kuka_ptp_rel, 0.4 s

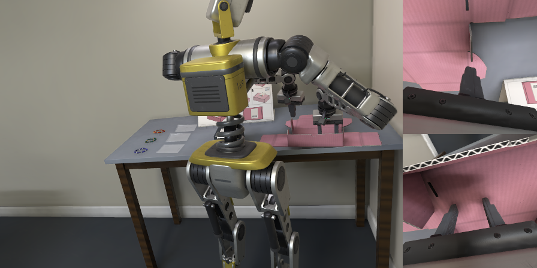R joints 14 46 -37 112 37 -80 32, 395 -238 17, 25 4 -97, -18 98 0, 50. L joints 69 -3 -90 68 52 -80 68, 496 -66 76, 31 4 -95, 9 99 7, 0. Torso joints 469. Base. Camera -883 -475 571, 77 53 -35, 50 -85 -17

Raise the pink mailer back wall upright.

R: PTP_REL {A1 -0.04, A2 -0.01, A3 -0.02, A4 -0.04, A5 -0.04, A6 0.08, A7 -0.01}
R: GRIP(49.9)
L: PTP_REL {A1 -1.93, A2 0.56, A3 -1.69, A4 3.12, A5 -3.79, A6 -0.02, A7 3.57}
